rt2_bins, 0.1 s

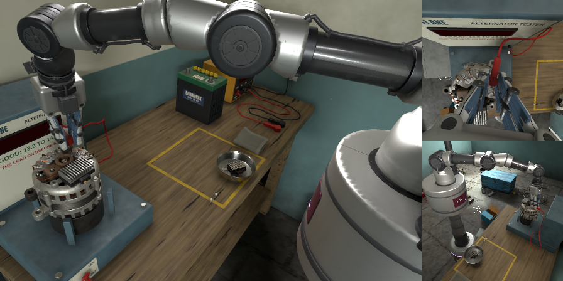R 701 249 302, 18 -9 -98, -25 -97 4, 19. Camera 160 561 723, 38 -72 -58, -83 -54 12

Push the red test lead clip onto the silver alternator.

0 128 128 125 128 128 128 255
